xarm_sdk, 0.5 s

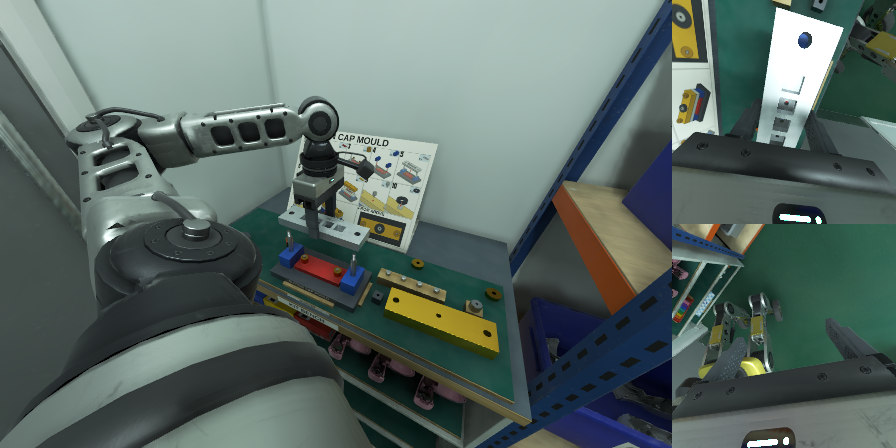R 200 -299 1053, 0 0 -100, 0 -100 0, 110. L 270 425 973, 1 1 -100, -87 -50 -1, 58. Base. Head 58 35. Camera 86 75 1252, 43 69 -58, 85 -53 0
right.set_servo_cartesian([199.7, -299.1, 1053.2, 180.0, 0.0, 0.0])
right.set_gripper_position(850)
left.set_servo_cartesian([270.4, 425.0, 972.9, -179.5, 0.1, -60.1])
left.set_gripper_position(448)
base.move(0.0, 0.0, 0.0)
head.move(58.1, 35.3)

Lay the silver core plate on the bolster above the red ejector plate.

right.set_servo_cartesian([199.7, -299.3, 1053.0, 180.0, 0.0, 0.0])
left.set_servo_cartesian([252.1, 407.7, 968.4, -179.8, -0.1, -60.0])
left.set_gripper_position(370)
head.move(57.9, 35.3)
